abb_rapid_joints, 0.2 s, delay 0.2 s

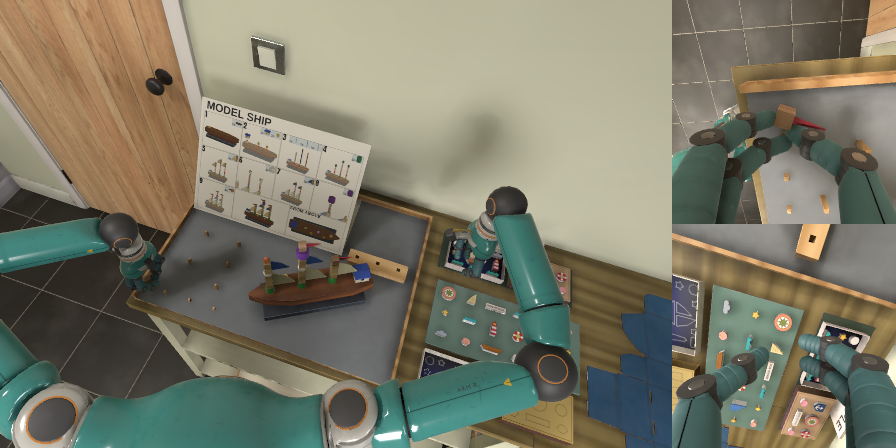R joints 105 110 -68 90 107 -98 8, 439 -527 987, 1 1 -100, 100 -1 1, 27, tips 0 -23 146, 12 21 147, -12 22 147. L joints 119 82 -92 122 -82 77 38, 443 230 858, 1 1 -100, 90 -44 0, 1, tips 0 11 144, 12 -14 147, -12 1 143. Torso joints 378. Base. Camera -24 -143 1839, 55 -8 -83, -2 -100 8
T_ROB_R: MoveAbsJ [104.6,110.2,-68.4,90.5,106.5,-98.0,8.3], vmax, fine, tool0;
T_ROB_R: g_MoveTo 27.1;
T_ROB_R: Set_thumb [0.0,-22.6,145.5];
T_ROB_R: Set_index [11.5,21.4,146.8];
T_ROB_R: Set_middle [-11.5,22.0,146.6];
T_ROB_L: MoveAbsJ [119.4,81.9,-91.6,121.9,-81.8,76.8,37.9], vmax, fine, tool0;
T_ROB_L: g_MoveTo 0.8;
T_ROB_L: Set_thumb [0.0,11.1,144.1];
T_ROB_L: Set_index [11.5,-14.1,146.5];
T_ROB_L: Set_middle [-11.5,0.5,142.9];
Set_torso [377.8];
Set_base [0.0,0.0,0.0];

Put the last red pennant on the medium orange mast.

T_ROB_R: MoveAbsJ [104.8,110.3,-68.2,90.4,106.5,-98.4,8.4], vmax, fine, tool0;
T_ROB_R: Set_thumb [0.0,-22.4,145.5];
T_ROB_R: Set_index [11.5,21.5,146.8];
T_ROB_R: Set_middle [-11.5,22.1,146.6];
T_ROB_L: MoveAbsJ [129.9,74.0,-87.9,120.7,-72.7,84.7,38.0], vmax, fine, tool0;
T_ROB_L: g_MoveTo 0.0;
T_ROB_L: Set_thumb [0.0,2.1,140.1];
T_ROB_L: Set_index [11.5,-1.2,141.6];
T_ROB_L: Set_middle [-11.5,2.9,142.3];
Set_torso [376.2];
Set_base [0.0,-0.1,0.0];
